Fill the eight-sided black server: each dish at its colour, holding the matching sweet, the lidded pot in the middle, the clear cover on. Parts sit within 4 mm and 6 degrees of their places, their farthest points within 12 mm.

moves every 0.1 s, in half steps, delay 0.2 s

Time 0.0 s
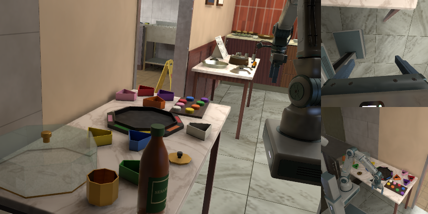C518 R639579631500600501521499598110e626475557

hold
R500494500
R500480500e500482500
R500464500e500464500
R500452500e501454497
R500450500e501456497
R500452500e501456497
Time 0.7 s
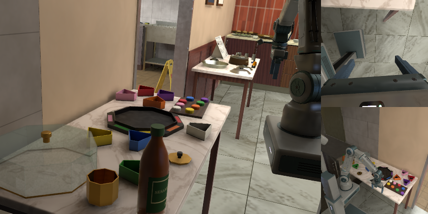C518 R639573631500600501521499598110e626471556

R500460500e500458500
R500470500e499462507
Re497476508
hold
hold
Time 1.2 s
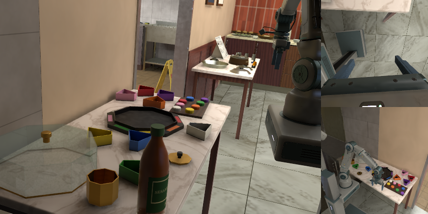C518 R639562631500600501521499598110e627460556

hold
hold
R494498496
R482498488
R458500472
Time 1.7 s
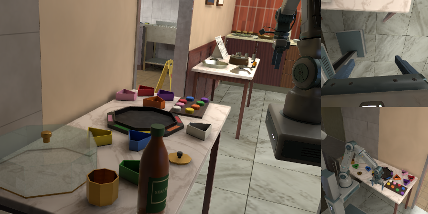C518 R638563631500600501521499598110e626459557

R433500459497500499500
R415498447
R409498443500502500500
R407500439
R405500440
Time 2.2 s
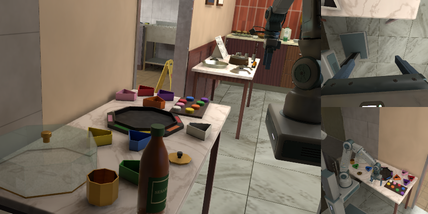C518 R623563621500600500521500598110e626456549

R404500441
R405500440
R405498440
R406498442
R406500442500502500500
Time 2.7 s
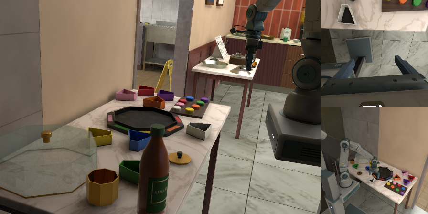C518 R597563605500600500522500598110e626454539

R405500440
R405500440
R406500442
R406506442
R406514442
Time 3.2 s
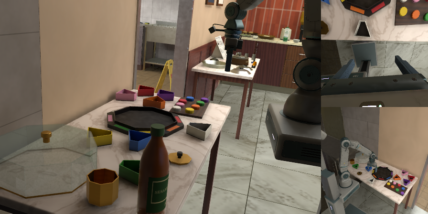C518 R571563589500600501523499597110e622455537

R409532443
R415548447
R420560449498502501500
R421562451
R421564451
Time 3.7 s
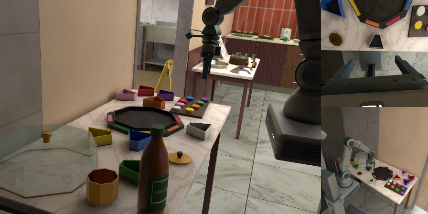C518 R547571574501600500523500597110e609458539

R421564451501500502500
R423564450
R423564452
R423564452
R423564450
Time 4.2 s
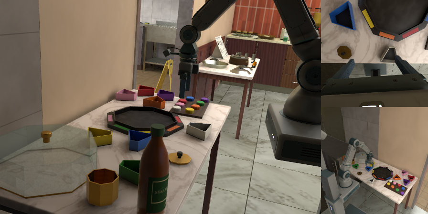C518 R526588561500600500524500597110e587467542

R421564451500502500500
R421564451
R421564451
R423564452
R427564455
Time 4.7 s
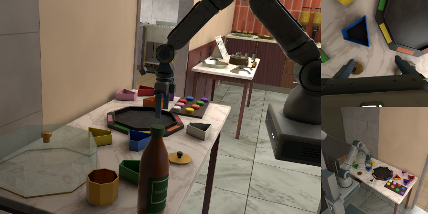C518 R504605548501600500525500597110e566482538

R433560459
R453544470
R473526483
hold
hold
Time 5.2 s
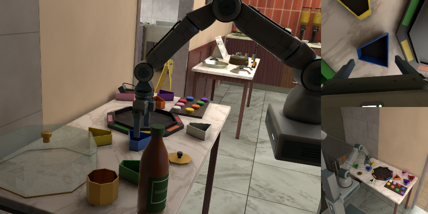C518 R488620538501600500525500597110e551501532

hold
R500500500
hold
R494506502500502500500
R489512505
R491520504501502502500
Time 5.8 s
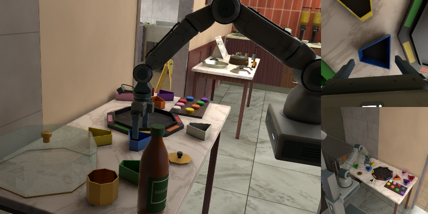C518 R487621537500600500525500597110e550502532

R494524502
R498528501
R498530501
R500522500
R500510500
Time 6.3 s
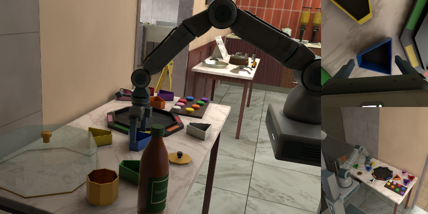C518 R485626538500600500526500597110e548507532

hold
hold
R500500500500500500482
hold
hold
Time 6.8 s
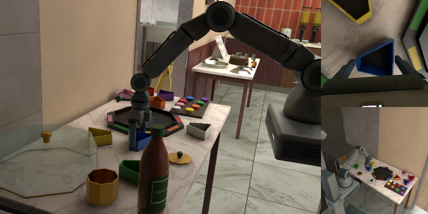C518 R485629538500600500526500597110e547509532

hold
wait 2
R501492502
R501478502
R502454506
R504436516499502498500
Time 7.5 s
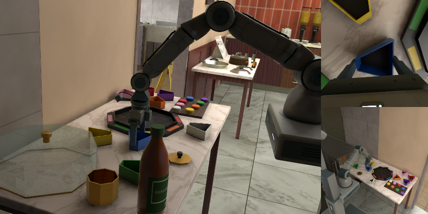C518 R485628538500600500526500597094e547509532

R506444541499504498500
R513464566500508500500
R515484587500510500500
R518494599500512500500
R518498605500512500500
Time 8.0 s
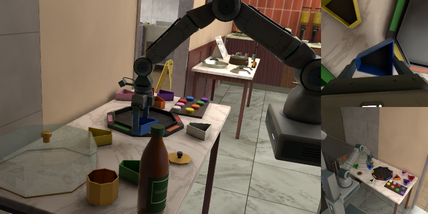C518 R487616549500600500530500595094e552500536

R520500604500512500500
R519500603500512500500
R519500603500514500500
R518500605500514500500
R520500604500512500500
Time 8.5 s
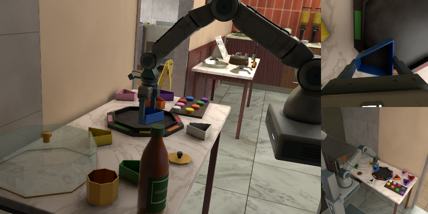C518 R492616576500600500541500591094e555501551

R520500604500512500500
R518500605500512500500
R518500605500512500500
R518500601500512500500
R517506586500510500500
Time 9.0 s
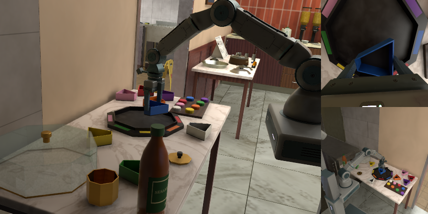C518 R498616605500600500551500586094e558506565

R512512571503508501500
R507518543503506501500
R504518520
hold
R500502500500500500500
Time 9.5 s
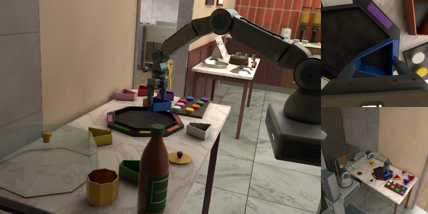C518 R501619623500600500558500582094e560514576

hold
R500500500
hold
R502504499
R502510499
R502516499
R500520500
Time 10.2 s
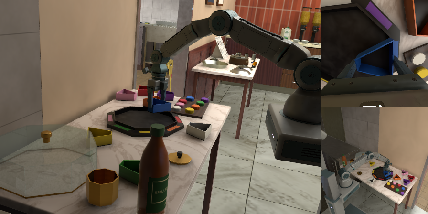C518 R501620623500600500558500582094e560516577

R500520500
R501518502
R501516502
R501514502
R500510500
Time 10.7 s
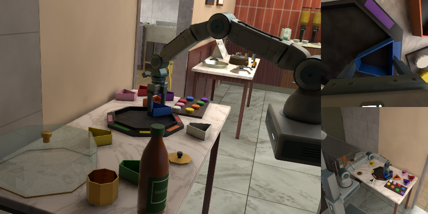C518 R501625623500600500558500582094e559519577

R500506500500500500514
R500504500
hold
hold
hold
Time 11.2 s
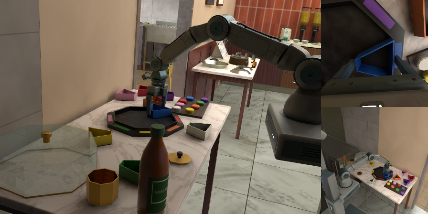C518 R501627624500600500558500582108e559521578

hold
R500486500
R502472499
R502460499
R500456496500498500500
R497470482500492500500
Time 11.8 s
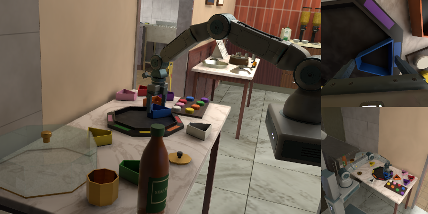C518 R502625624500600500558500582108e559519577

R495488463500484500500
R494498433500474500500
R491498412500466500500
R491498402500462500500
R490500400500462500500
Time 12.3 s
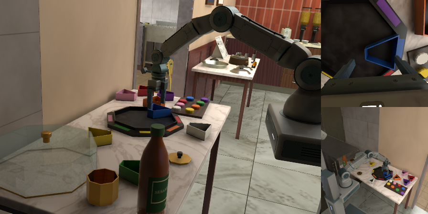C518 R501618616500600500548500588108e560511573

R490500400500462500500
R492500399500462500500
R492500397500462500500
R490498400500462500500
R490500400500460500500
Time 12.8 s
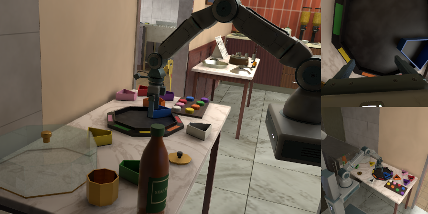C518 R498618589500600501514499599108e559502562

R490500400500460500500
R490500400499462498500
R490498400499462498500
R490498400498462501500
R490500400498460501500
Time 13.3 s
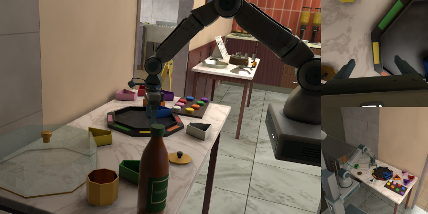C518 R495618562500600501478499598108e557498550

R490500400500460500500
R490500400500462500500
R490500400500462500500
R491500402500462500500
R491500402500462500500
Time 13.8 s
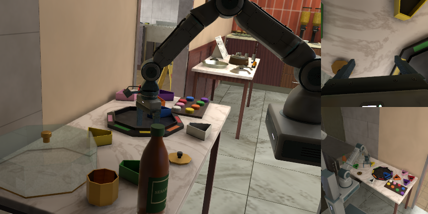C518 R493618535500600500444500583108e554497538

R492500399498462501500
R490500400498462501500
R490500400500460500500
R490500400500460500500
R491500402500462500500
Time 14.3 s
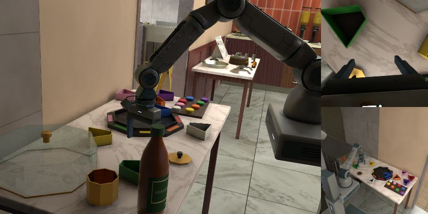C518 R490618508499600500419500558108e551500527

R492504414500466500500
R494510429500472500500
R496518454498482501500
R497520477498492501500
hold
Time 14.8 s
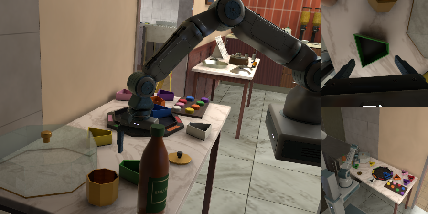C518 R488619483500600500404500529108e549507515

R500504500
hold
hold
R498510501
R497522499502500499500
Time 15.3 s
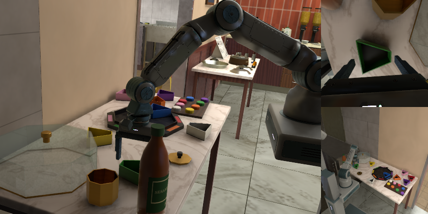C518 R487622481500600500403500525108e548509514

R497532499
R497532499
R500522500
hold
R501502502
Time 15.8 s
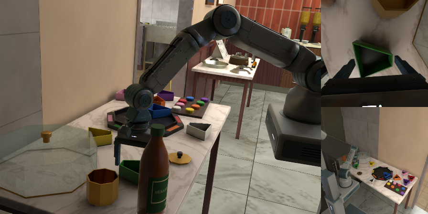C518 R486628480500600501403500525108e546514512

R501500502500500500485
hold
R500500500
hold
hold
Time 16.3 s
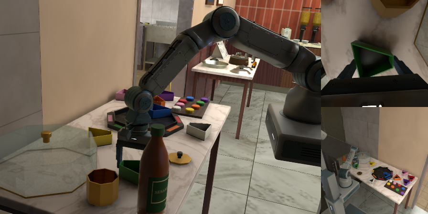C518 R487629480500600501403500525094e546514512

hold
R500488500
R500474500
R500448506500504500500
R498432516500508500500
R495444535500518500500
R496468554500528500500
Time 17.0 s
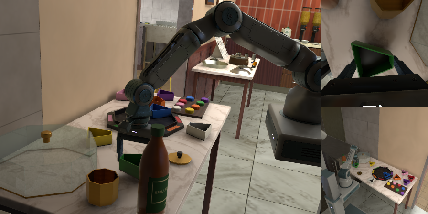C518 R486622481500600501404500527094e547511513

R494488568500534500500
R492496573500538500500
R492500575500540500500
R491500576500540500500
R491500577500538500500
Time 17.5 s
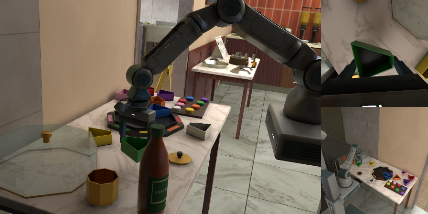C518 R485616497500600500415500553094e550503520

R493500577500538500500
R492498575502540499500
R492498575502540499500
R492500575500538500500
R492500575500538500500
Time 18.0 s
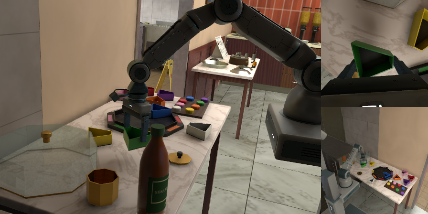C518 R483615518500600501441499580094e550502528

R493500577500540500500
R492500575500540500500
R492500575500538500500
R492500575500538500500
R492500575500540500500
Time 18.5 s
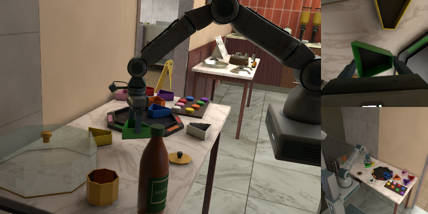C518 R481615540500600500477500597094e550504538

R493500577502540499500
R492500575500538500500
R492500575500538500500
R493500577500540500500
R492500575500540500500
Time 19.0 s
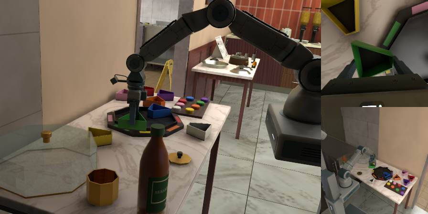C518 R479615558500600500510500600094e550507544

R492500575500538500500
R492502575502538499500
R493506570502536499500
R493510561500532500500
R496516543501522502500
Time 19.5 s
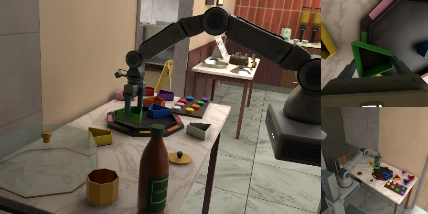C518 R477616578501600500545499589094e549513551

R497518523501512502500
R499512509
hold
R500500500500500500500
hold
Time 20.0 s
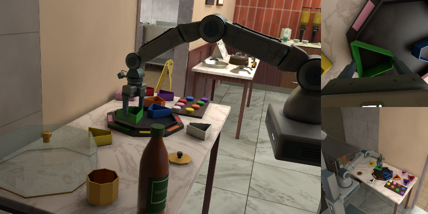C518 R476619587500600500557500582094e548520556

hold
R501504502
R499508503
R499516503
R500520500499500503500
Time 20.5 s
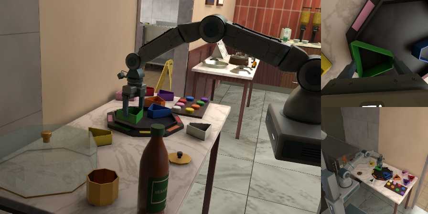C518 R476620587500600500557500582094e548520556

R500522500
R499518498
R499516498
R499514498
R499510498
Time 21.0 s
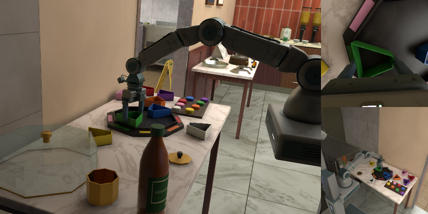C518 R476625587499600500557501582094e547523557

R499508498500500500513
hold
hold
hold
hold
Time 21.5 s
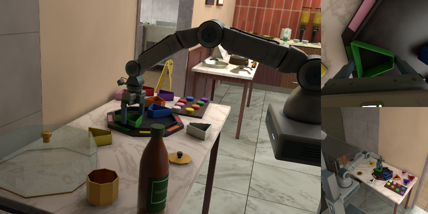C518 R476627586499600500557501582107e547525557

hold
R501488502
R501476502
R500460500501500497500
R501456502
R505468507
R517488519500504500460
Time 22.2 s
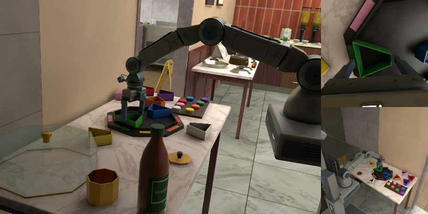C518 R476623587500600500557500582107e547522556

R535498537500506500460
R552500556500510500468
R565500572500512500500
R570500579500512500500
R572500578500512500500
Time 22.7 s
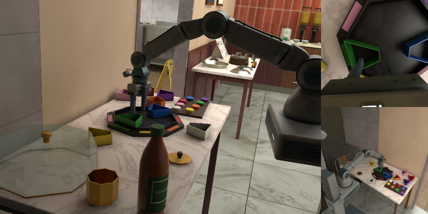C518 R483619594500600500561500580060e551516560

R572498578500514500500
R573500580500514500500
R573500580500512500500
R573500580500512500500
R572498578500514500500
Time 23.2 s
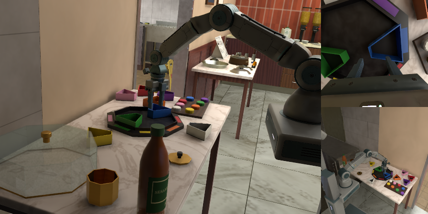C518 R502618615500600500570500572060e559510571

R572500578500514500500
R573500580500514500500
R573500580500514500500
R573498580500512500500
R572500578499512498500
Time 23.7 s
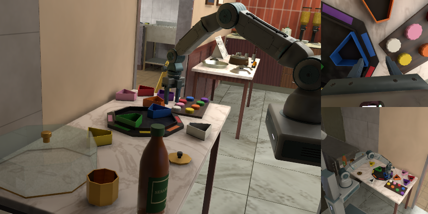C518 R522619637500600500578500562060e569509583

R572502578499512498500
R571502581500514500500
R573498580500514500500
R573500580500514500500
R570504579502512499500
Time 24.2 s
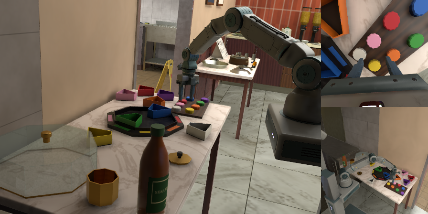C518 R542619658500600499585500553060e579512595

R565518572502512499500
R556530561501510502500
R539532540500506500500
R520524522500504500500
R508512508
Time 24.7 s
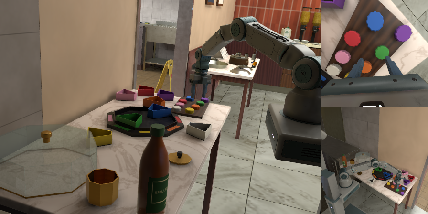C518 R560622678500600500590500543060e589523606

hold
hold
hold
R499508498502500499500
R502518499
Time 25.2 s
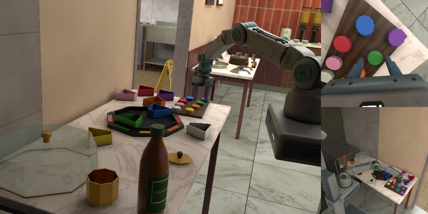C518 R563625681500600499591500541060e591527608

R502526499
R500528500
R500518500503500501500
R500508500
hold
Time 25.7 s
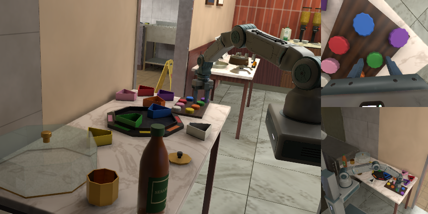C518 R563630680501600500591499541060e590530608

hold
R500500500498500501484
hold
R500500500500500500500
hold
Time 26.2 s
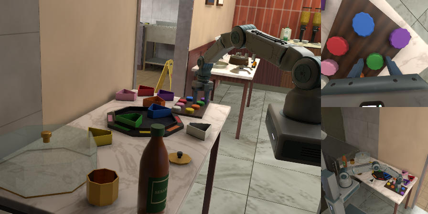C518 R563631681500600501591500541048e590530608

hold
hold
R500490500500500500496
R498476496500500500509
R487452486498498501500
R475434471497494499500
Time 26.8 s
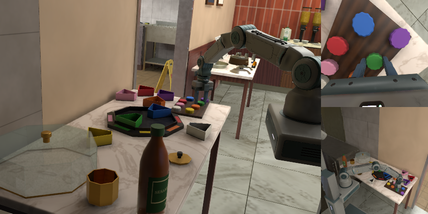C518 R563630681500600501591500541045e590529608

R456438451499492498500
R440458434499490498500
R429478424500488500500
R427492420500486500500
R427498420500486500500
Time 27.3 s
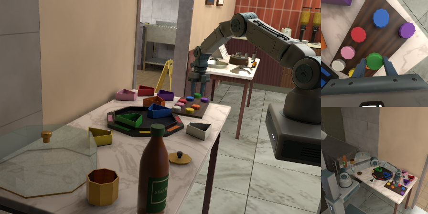C518 R554617671500600500589500546045e586516601

R427500420498488501500
R427500420498488501500
R427500420500486500500
R427500420500486500500
R427500420500486500500
